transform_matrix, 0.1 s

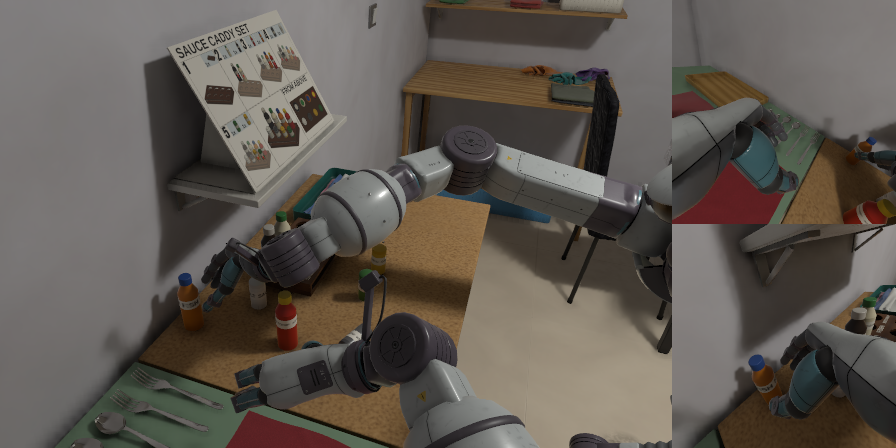R 1018 131 93, 58 34 -74, 50 -86 0, 62, tips 21 17 153, 30 99 155, 6 99 155. L 755 345 180, 55 -45 -70, -64 -77 0, 61, tips 21 -17 154, 30 -98 155, 6 -98 154. Base. Camera 487 792 768, 30 -79 -53, -94 -35 0
right matrix: 0.640 0.505 0.580 1.018 0.377 -0.863 0.335 0.131 0.670 0.004 -0.742 0.093; gripper: 0.062; thumb: 0.021 0.017 0.153; index: 0.030 0.099 0.155; middle: 0.006 0.099 0.155
left matrix: 0.542 -0.639 0.545 0.755 -0.449 -0.769 -0.455 0.345 0.710 0.002 -0.704 0.180; gripper: 0.061; thumb: 0.021 -0.017 0.154; index: 0.030 -0.098 0.155; middle: 0.006 -0.098 0.154
base: 0.000 0.000 0.000

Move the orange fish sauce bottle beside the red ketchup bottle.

right matrix: 0.640 0.497 0.586 1.030 0.366 -0.868 0.336 0.138 0.676 0.000 -0.737 0.087; gripper: 0.063; thumb: 0.021 0.016 0.153
left matrix: 0.542 -0.639 0.545 0.755 -0.449 -0.769 -0.455 0.346 0.710 0.002 -0.704 0.180
